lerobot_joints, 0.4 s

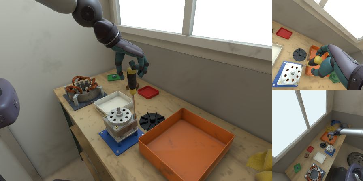R joints 69 25 41 105 -13 21 -9, 506 -250 1132, -1 1 -100, 96 -27 -1, 53, tips 15 13 124, 23 81 126, 6 80 125, -10 40 66, -22 39 59. Torso joints 797. Base. Camera 221 -652 1360, 51 69 -51, 78 -62 -5
{"j1.pos": 68.6, "j2.pos": 25.4, "j3.pos": 41.4, "j4.pos": 104.6, "j5.pos": -12.9, "j6.pos": 21.1, "j7.pos": -8.9, "grip.pos": 55, "thumb_x.pos": 15.0, "thumb_y.pos": 12.8, "thumb_z.pos": 124.0, "index_x.pos": 23.4, "index_y.pos": 80.5, "index_z.pos": 125.5, "middle_x.pos": 6.3, "middle_y.pos": 80.1, "middle_z.pos": 125.1, "ring_x.pos": -10.0, "ring_y.pos": 40.0, "ring_z.pos": 66.1, "little_x.pos": -21.7, "little_y.pos": 39.4, "little_z.pos": 59.4, "t1.pos": 797.2, "forward.pos": 0.0, "left.pos": 0.0, "turn_left.pos": 0.0}

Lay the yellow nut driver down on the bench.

{"j1.pos": 65.6, "j2.pos": 23.7, "j3.pos": 38.1, "j4.pos": 105.3, "j5.pos": -13.6, "j6.pos": 20.1, "j7.pos": -4.7, "grip.pos": 55, "thumb_x.pos": 15.2, "thumb_y.pos": 12.8, "thumb_z.pos": 124.1, "index_x.pos": 23.2, "index_y.pos": 80.6, "index_z.pos": 125.6, "middle_x.pos": 6.3, "middle_y.pos": 80.0, "middle_z.pos": 125.2, "ring_x.pos": -10.0, "ring_y.pos": 40.4, "ring_z.pos": 65.7, "little_x.pos": -21.5, "little_y.pos": 39.4, "little_z.pos": 59.5, "t1.pos": 797.2, "forward.pos": -0.1, "left.pos": 0.0, "turn_left.pos": 0.0}
